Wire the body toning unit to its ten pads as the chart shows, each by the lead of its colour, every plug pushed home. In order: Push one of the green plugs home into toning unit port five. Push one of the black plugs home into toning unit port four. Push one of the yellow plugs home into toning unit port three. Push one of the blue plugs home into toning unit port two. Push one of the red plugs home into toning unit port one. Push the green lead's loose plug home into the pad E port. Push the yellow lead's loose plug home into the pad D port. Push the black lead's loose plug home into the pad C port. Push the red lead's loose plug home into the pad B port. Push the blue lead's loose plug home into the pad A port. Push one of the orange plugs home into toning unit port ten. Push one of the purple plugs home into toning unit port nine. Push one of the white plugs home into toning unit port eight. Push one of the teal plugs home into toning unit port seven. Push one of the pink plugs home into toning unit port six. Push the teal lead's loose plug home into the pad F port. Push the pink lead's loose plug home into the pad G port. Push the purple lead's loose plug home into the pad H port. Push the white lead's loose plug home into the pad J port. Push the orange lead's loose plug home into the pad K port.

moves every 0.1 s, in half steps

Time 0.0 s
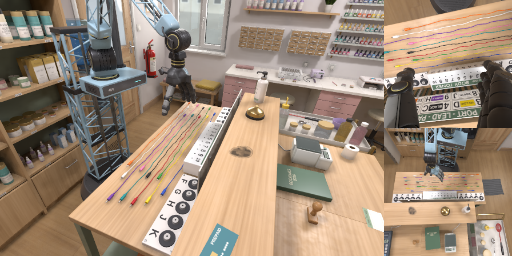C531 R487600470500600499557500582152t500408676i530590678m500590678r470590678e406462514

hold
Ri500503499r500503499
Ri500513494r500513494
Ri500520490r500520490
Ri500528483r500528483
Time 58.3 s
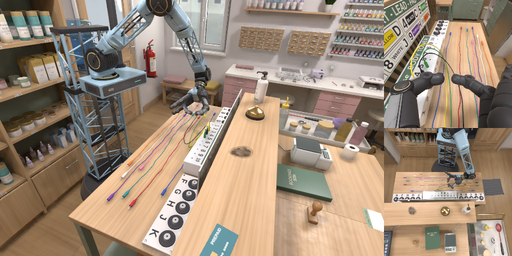C531 R507629499478559422406507532013t500481658i530624658m500517659r470624658e465496523

R472492436536560479500t500501500i500500499r500499500
R474494434534560477500t500500501i500504497r500504497
R475498430532560477500t500500499i500505496r500503497e429486410
R477500428532560475500t500500499r500504496
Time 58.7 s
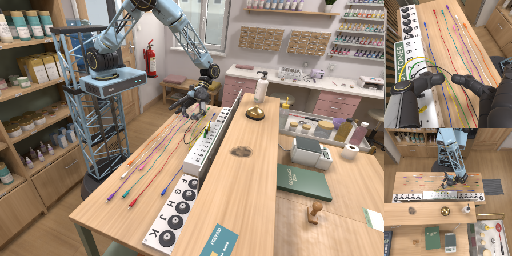C531 R502629488463576447425509566014t500481658i530624658m500517660r470623658e452491506

R477500424530562475500t500500499i500501499
R475500424526562475500t500500501
R477502422524562476500t500500501
R477504422522564476500
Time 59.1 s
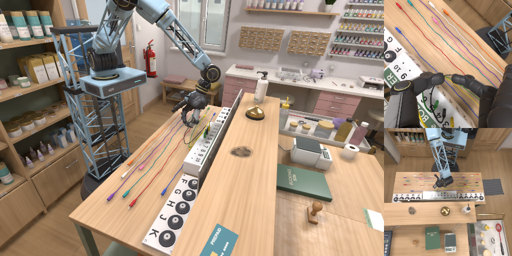C531 R497629472462591484467503594014t500481658i530625657m500517660r470625657e438491491

R476504420518564476500
R477504422514566477500
R477504422512566479500
R477504422510568481500e435512446
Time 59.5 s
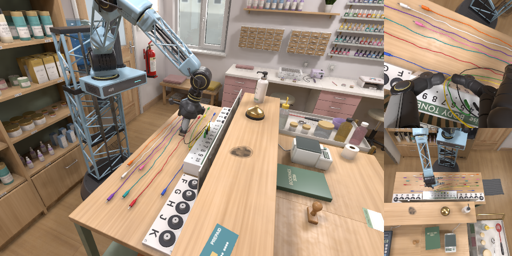C531 R493630459473596505508497600014t500481658i530625657m500517660r470625657e425492479

R478506420506568483500e439512453
R479506422502568484500
R481508423501568486500
R483506425499568490500
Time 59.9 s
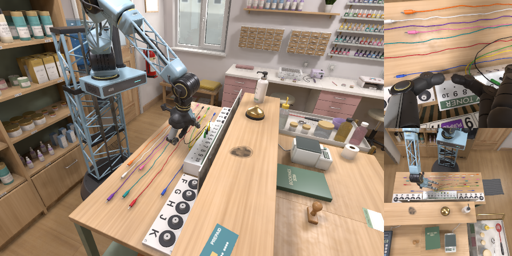C531 R489632441492598518559490580014t500481658i530625657m500517660r470625657e414494471

R483508425497568492500
R485508427495568492500
R483510427493568493500
R483514425493568495500
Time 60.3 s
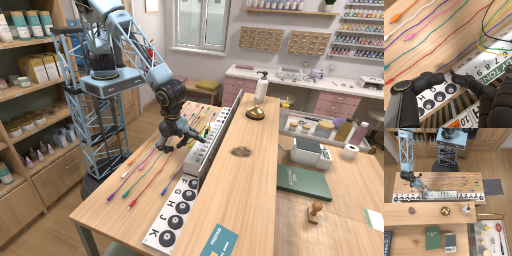C531 R486634426505599516590488543014t500481658i530625657m500517660r470625657e410495469

R481522425493568495500
R479528426491568495500
R477538424490568497500
R477548422490566497500
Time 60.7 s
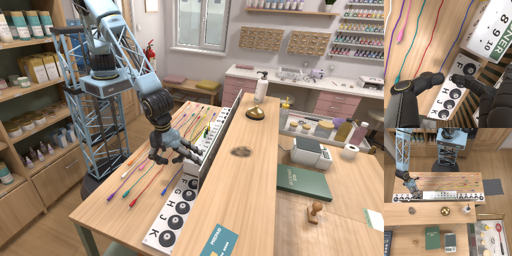C531 R482640410514599506599487495014t500481658i530625657m500517660r470625657e410496467

R475558430490558497500
R474560440490546499500
R480552458490532501500
R487542471492520501500
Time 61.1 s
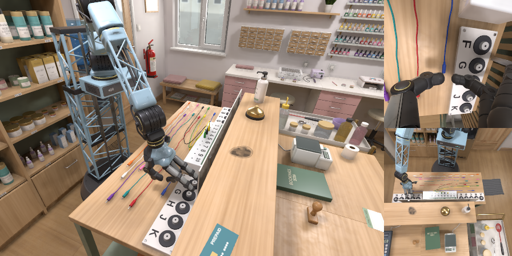C531 R478650399515599497593485467013t500481658i530625657m500517660r470625657e414502464

R493524485494510501500
hold
hold
hold
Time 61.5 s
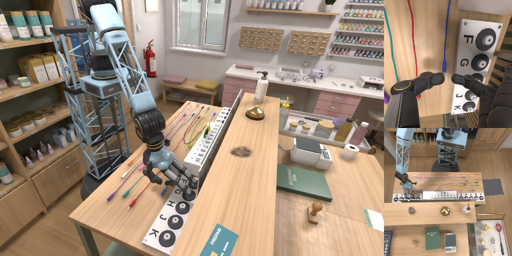C531 R477653396515599494592484463013t500481658i530625657m500517660r470625657e416504464

R500500500500500500500
hold
hold
R501518508
R503536514500502500500
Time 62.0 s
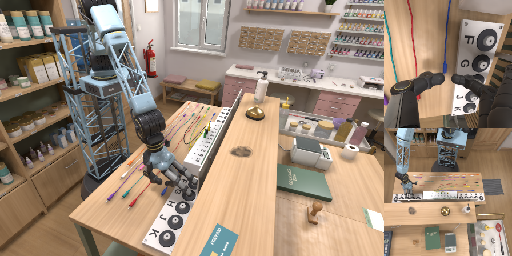C531 R477656397515599494592484463013t500481658i530625657m500517660r470625657e416504464

R505548514
R503542510
R501534506
R500522502
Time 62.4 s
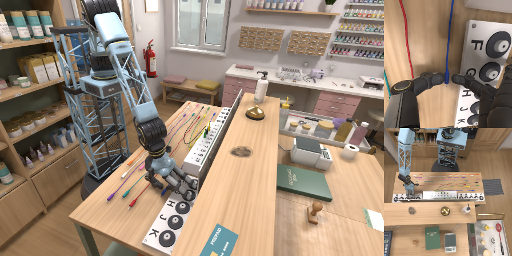C531 R478664399515599494591484462013t500481658i530625657m500517660r470625657e419509462

R500510500
R500502500
hold
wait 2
R500502500
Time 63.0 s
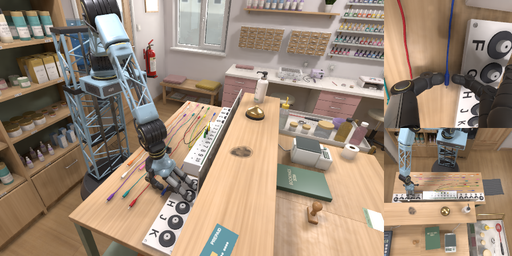C531 R478665399515599494591484463013t500481658i530625657m500517660r470625657e419510461

R500506500
R500508500
R500506500
Rt500504500m500497500
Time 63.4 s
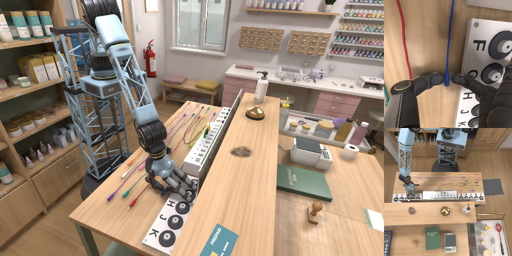C531 R478666399515599494591484463013t500481658i530625657m500517660r470625657e419510461

Rt500505500m500495500
hold
Rt500504500m500496501
Rt500504500m500496501
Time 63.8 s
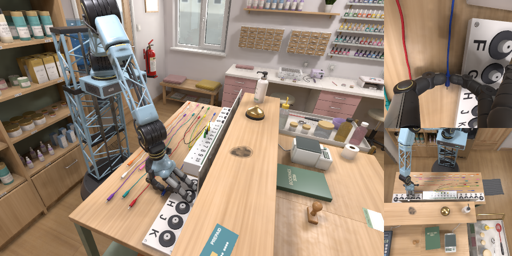C531 R478666399515599494591484463005t500485658i530625657m500513660r470625657e419511461

Rt500501498i500499501m500498498r500499501
Rt500503496i500495504m500493495r500495505
R500502502t500506495i500493506m500488492r500493506
Ri500493506r500493506
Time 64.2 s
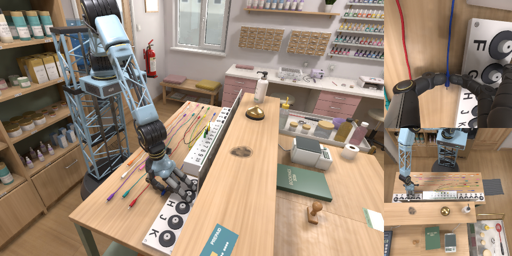C531 R478666399515599494591484463004t500485658i530621660m500512659r470621660e419510461

R500500500t500508496i500492506r500492506
Ri500492506r500492506
Rt500508495i500492506r500492506
Ri500492505r500492505
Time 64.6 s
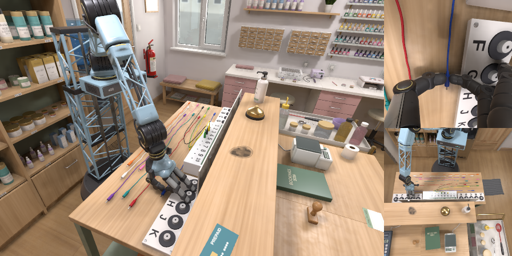C531 R478666399515599494591484463004t500485658i530614665m500512659r470615665e419510461

R498492502i500492505r500492505
R494480503i500492505r500492505
R491458509502496502500i500492505r500492505
R492436517502486502500i500492505r500492505
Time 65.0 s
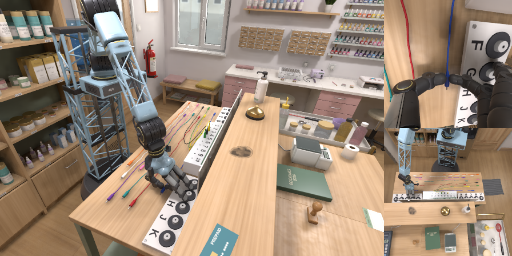C531 R477662400515599494592484463004t500485658i530606671m500512659r470606671e418507462

R489422533502470502500i500493504r500492504
R489422551502450500500
R488430563504438500500
R490438565506434501500i500498501r500496502
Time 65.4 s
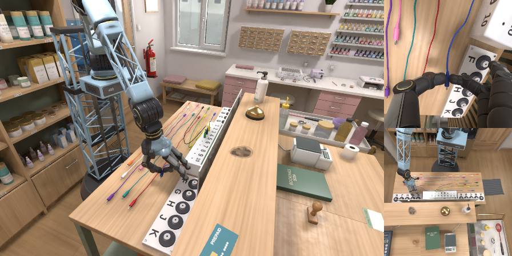C531 R475646410516599500599484494004t500485658i530600675m500512659r470598675e407496467

R498448566506434501500
R504456568506434503500
R509462570507436505500
R515466569507436505500
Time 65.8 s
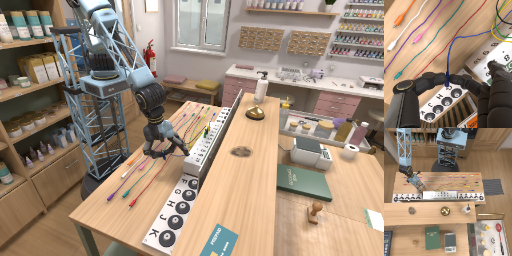C531 R475636424511599509591487539004t500485658i530598675m500512659r470595676e401490470

R519472569507434505500
R519476571507434507500
R523478572507434509500
R527480572507436509500
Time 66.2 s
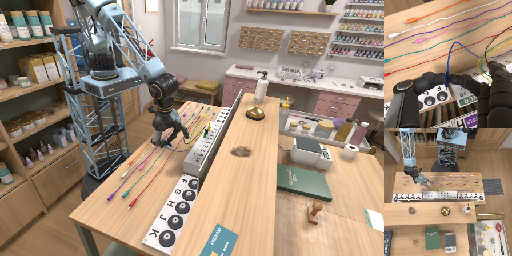C531 R478631438500599515564489576004t500485658i530598675m500512659r470595676e402488472

R529484570505436512500
R529486572503436512500
R531486573501436514500
R529488574500436516500
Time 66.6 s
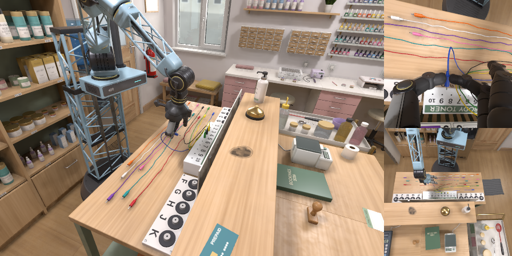C531 R483628453485598513524491597004t500485658i530598675m500512659r470595676e410488475

R529490574496438518500
R527492574492440521500
R527492576488440523500
R527494576486440523500
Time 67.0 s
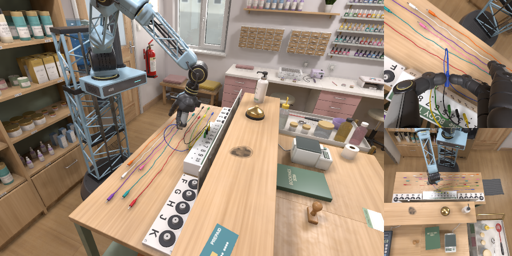C531 R489626468468595498480496598004t500485658i530598675m500512659r470595676e423487483

R525498574484442524500e571502550
R523498572480442524500e571504554
R525500572476444524500
R525502574474444525500
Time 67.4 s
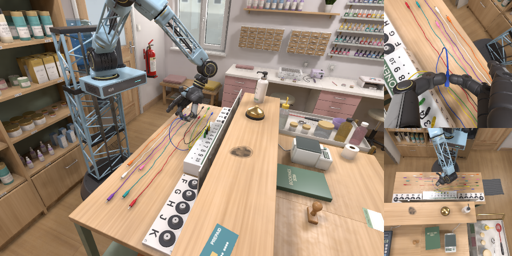C531 R493625480460588474446501584004t500485658i530598675m500512659r470595677e438487495

R525504570472446525500
R522504564472446523500
R526504562470446521500
R530506557466446519500
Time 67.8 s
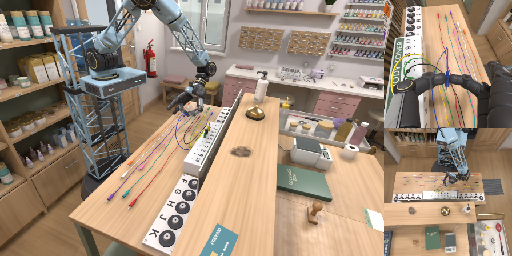C531 R498626494463573442417503556004t500485658i530598675m500512659r470595677e453490510

R533508549463448518500e573536571
R538510541461448516500
R543512526459450512500
R551512513457452508500
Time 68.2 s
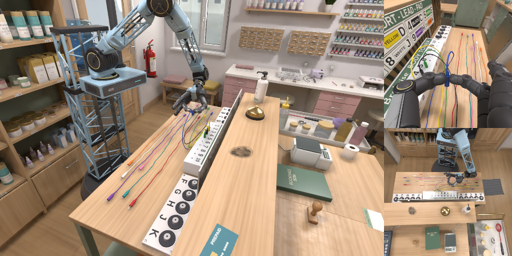C531 R507627503486547413401501517004t500485658i530598675m500512659r470595677e467498525

R558516497454452502500
R566518480452454499500e565576552
R568522476453458496500e560582541
R567528482461464496500e554582535
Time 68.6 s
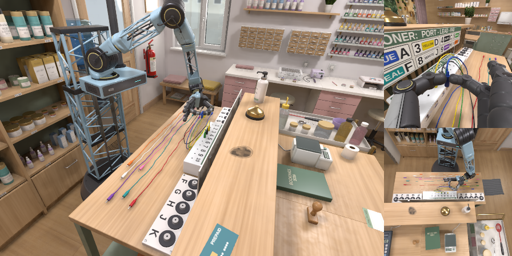C531 R522629500515517403401500485004t500485658i530598675m500512659r470595677e480512536

R558530493474474496500
R544530502486486497500i500499500m500489495
R531526507494494499500
R519520506i500498500
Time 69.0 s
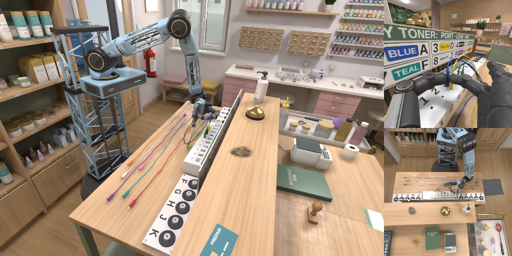C531 R532635501527504404404499473004t500485658i530597675m500512660r470595677e487523541

R511512505i500497501
R504506502
hold
hold
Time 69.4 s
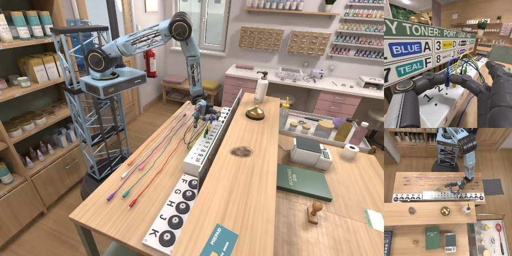C531 R534636501527504404404499473004t500485658i530594676m500512660r470595677e488525542

hold
hold
R500504500t500510494i500501499m500486492r500501499
R498510502500498498500t500515490i500502499m500479486r500502499
R498514504m500477485r500501499
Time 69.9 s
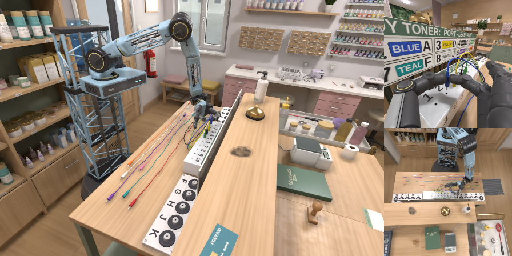C531 R533637502528504404404500472004t500485658i530595676m500512660r470595676e488526542

R498512504t500517489i500501500m500476484
R500510500i500499501r500499500
R499510494e503512492
R499510494
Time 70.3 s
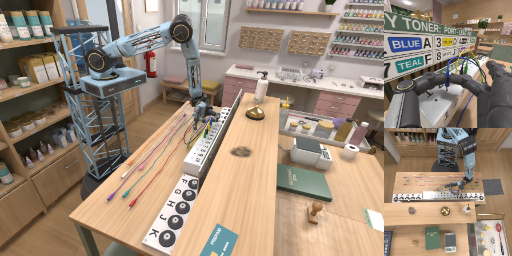C531 R533640502528503404404500472004t500485659i530595676m500512660r470595676e489528542

R499508494
R502506498
R502504498
R498506502
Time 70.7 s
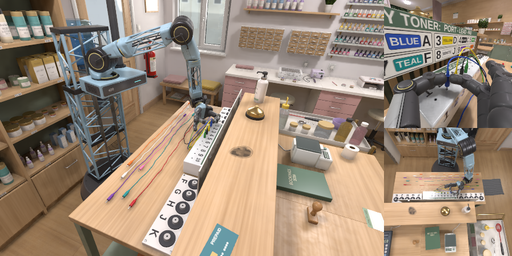C531 R534641501528504404404500472004t500485659i530595676m500512660r470595676e490530542

R499508506
R499510506
R498510504
hold
